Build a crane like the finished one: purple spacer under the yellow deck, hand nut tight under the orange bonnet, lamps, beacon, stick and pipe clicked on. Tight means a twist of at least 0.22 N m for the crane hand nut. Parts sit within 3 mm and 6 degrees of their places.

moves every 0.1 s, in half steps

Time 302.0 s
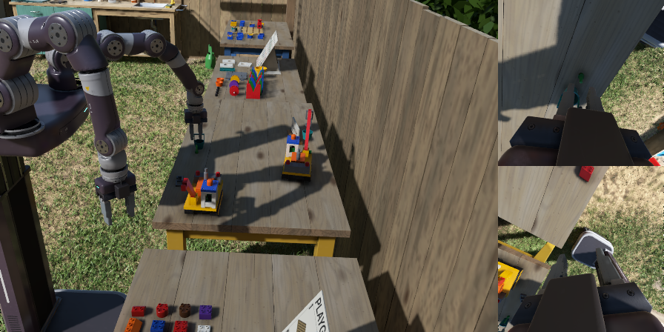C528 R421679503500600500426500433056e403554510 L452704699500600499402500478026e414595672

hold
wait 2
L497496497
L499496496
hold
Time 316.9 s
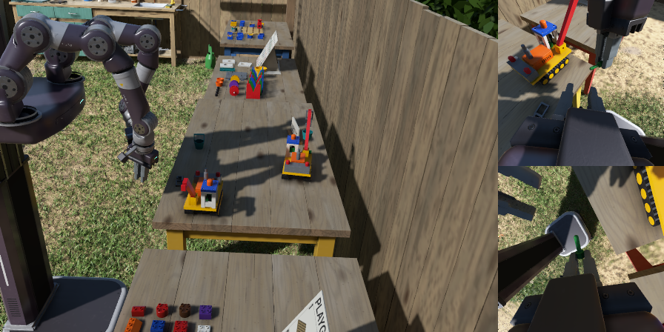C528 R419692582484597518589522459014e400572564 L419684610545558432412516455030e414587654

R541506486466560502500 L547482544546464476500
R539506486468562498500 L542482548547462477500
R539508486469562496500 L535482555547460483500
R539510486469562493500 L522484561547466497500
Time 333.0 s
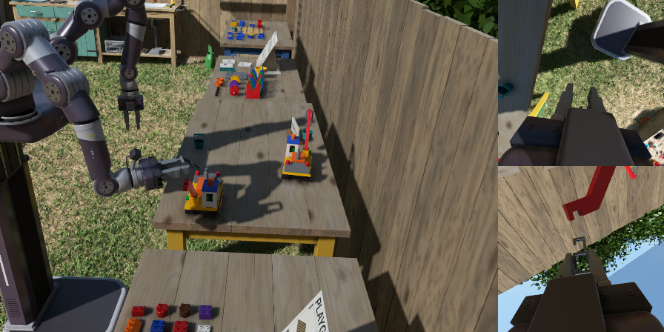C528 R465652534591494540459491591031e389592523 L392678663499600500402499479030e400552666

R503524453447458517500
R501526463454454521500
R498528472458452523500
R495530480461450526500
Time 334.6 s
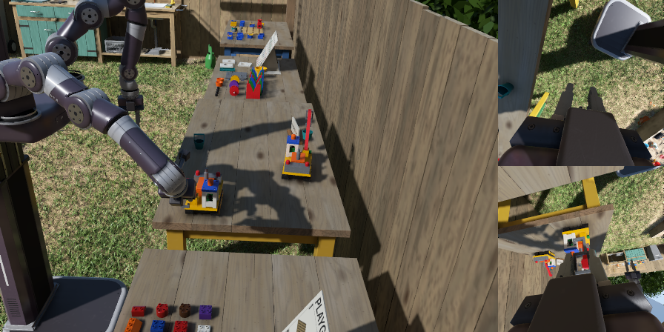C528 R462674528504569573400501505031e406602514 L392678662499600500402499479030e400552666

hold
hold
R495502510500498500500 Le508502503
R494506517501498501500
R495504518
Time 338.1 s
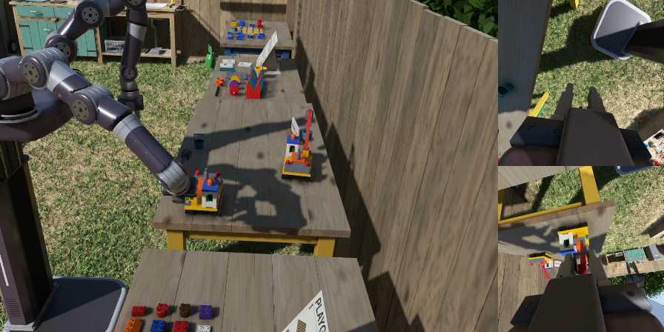C528 R462678538503569573400500504031e407601519 L392678662499600500402499479030e401552666

hold
hold
hold
hold
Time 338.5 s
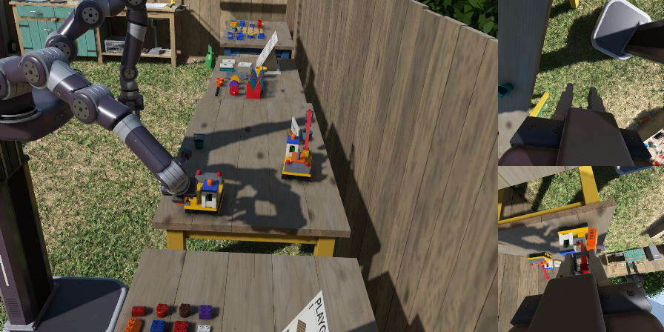C528 R461678538503569573400500504031e407601520 L392678663499600500402499479030e401552666

R499502501499500501510
R499502501499500501508
hold
hold
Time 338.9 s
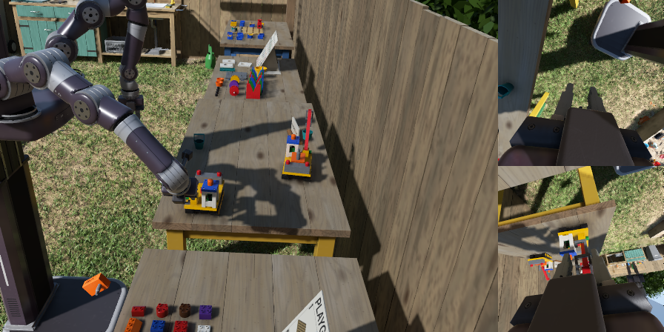C528 R462679538502569572400499504039e407602520 L392678663499600500402499479030e401552666

R496492496
R495486489
R496480482
R498476477
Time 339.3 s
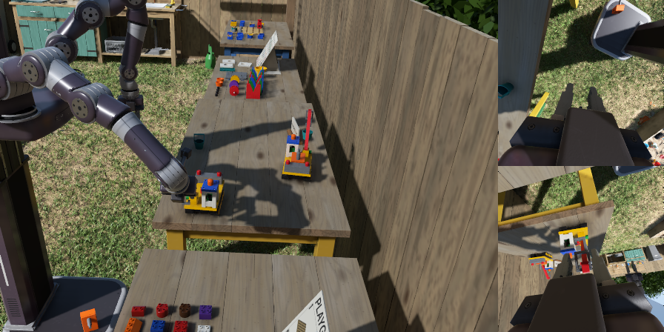C528 R461676535502569572400499504039e407600519 L392678663499600500402499479030e401552666

R498474474
R496476479
R496482487
R497492494
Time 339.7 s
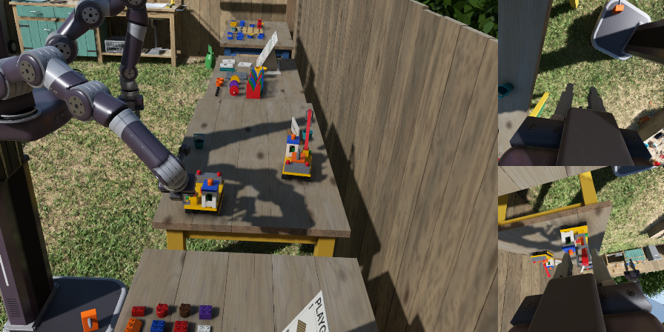C528 R461672531502569572400500504039e406598516 L392678663499600500402499479030e401552666

hold
R497498500
hold
hold
hold
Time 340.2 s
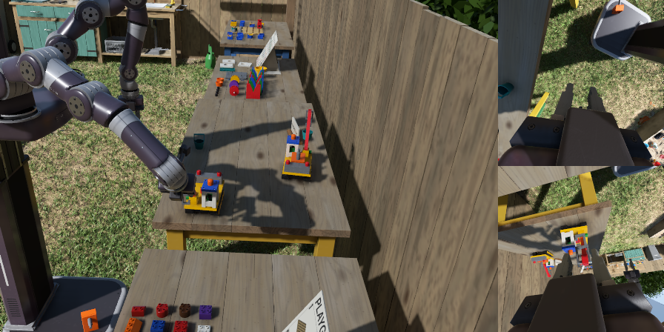C528 R461672531502569572400499504039e406598516 L392678663499600500402499479030e401552666

R497508514501502499500
R495520527501504499500
R495520527500504497500
R497516523
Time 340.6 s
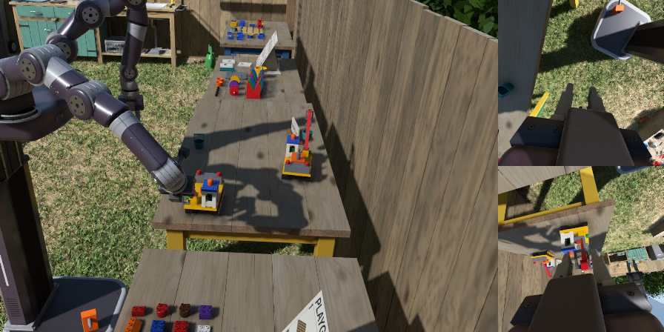C528 R461676536505569573400501506039e406598518 L392678663499600500402499479030e401552666

R498512518500502500500
R500510514
R500508511
R500508511
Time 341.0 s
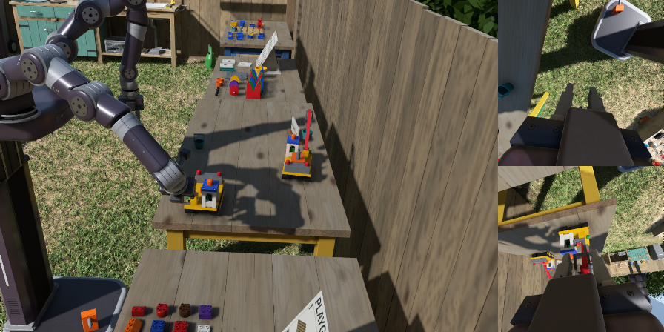C528 R461679539505569573400500507039e406599519 L392678663499600500402499479030e401552666

R497506508
hold
hold
hold
R497498500500500500461
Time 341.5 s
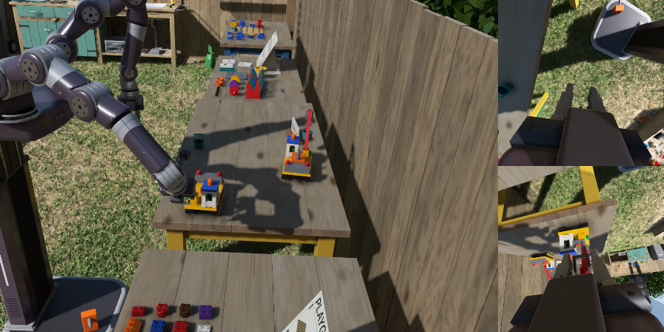C528 R461679539505569573400500507039e406600520 L392678663499600500402499479030e401552666

hold
hold
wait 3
R499494501
R499490501
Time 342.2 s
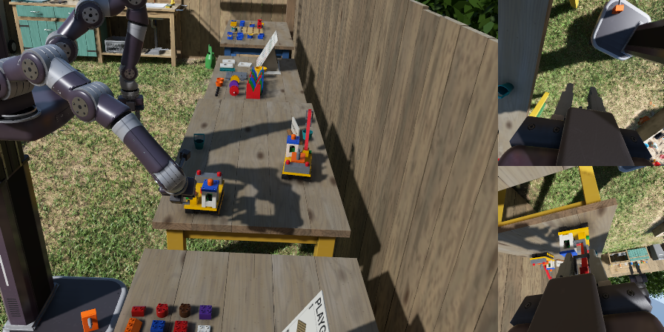C528 R461679539505569573400500507031e406599520 L392678663499600500402499479030e401552666

hold
R497496500
R496498498
R493500498
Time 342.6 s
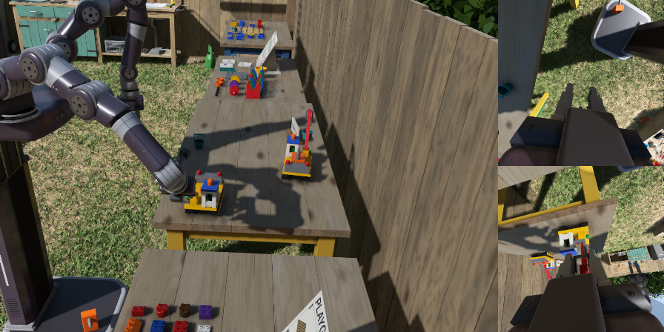C528 R461678539505569573400500507031e406599520 L392678663499600500402499479030e401552666

hold
hold
R497500500
R497502500
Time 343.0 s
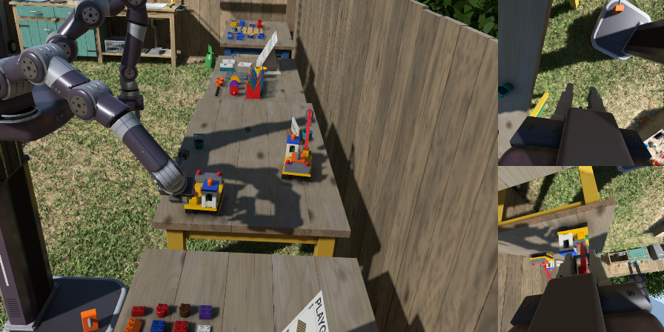C528 R460679539505569573400500507031e406599520 L392678663499600500402499479030e401552666

hold
R499498501500500500510
R499498501500500500508
hold
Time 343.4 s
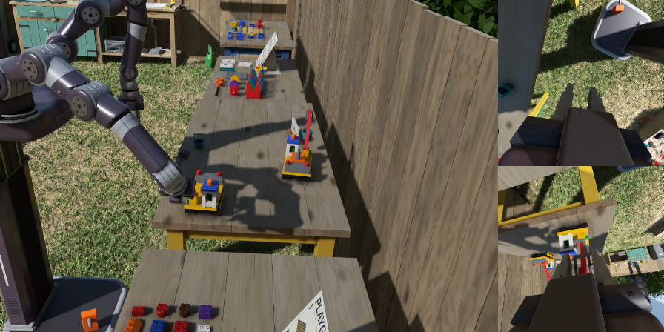C528 R460679539505569573400500507039e406599520 L392678663499600500402499479030e401552666

hold
R497496500
R496490493
R496484484
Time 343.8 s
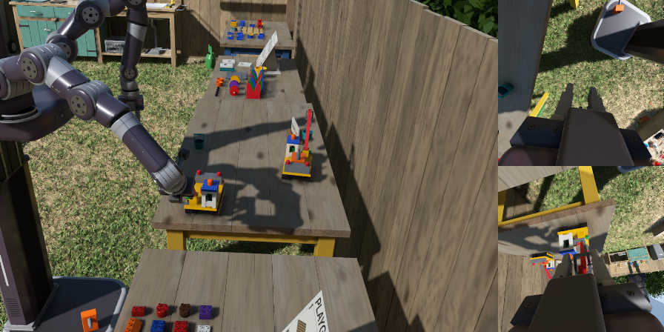C528 R460678538505569573400500507039e406599519 L392678663499600500402499479030e401552666

R496478479
R495474474
R496474476
R498478480
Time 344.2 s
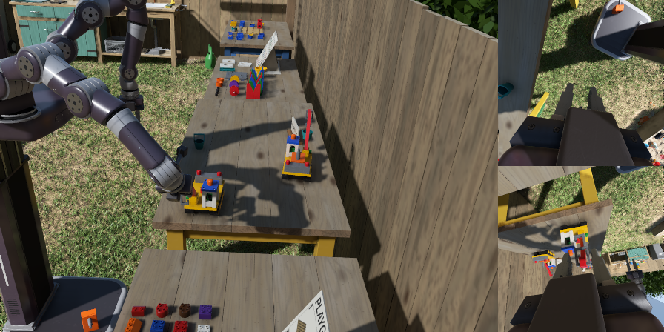C528 R460673533505569573400500507039e405596517 L392678663499600500402499479030e401552666

R496488490
hold
R499498501
hold
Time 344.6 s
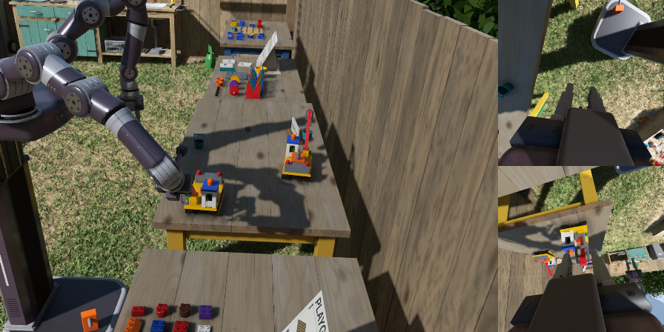C528 R460672532505569573400500507039e405595516 L392678663499600500402499479030e401552666

hold
hold
R489494500500508511500
R480492499499518523500
R470490501498526532500
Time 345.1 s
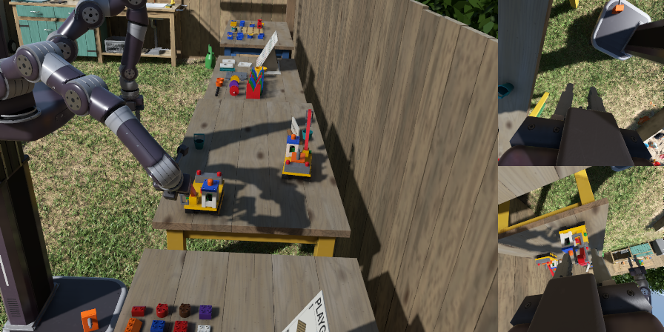C528 R458672532504569572401492513039e405593516 L392678663499600500402499479030e401552666

R462486500497534541500
R448490500496538545500
R435494504496538548500
R426498506496540548500
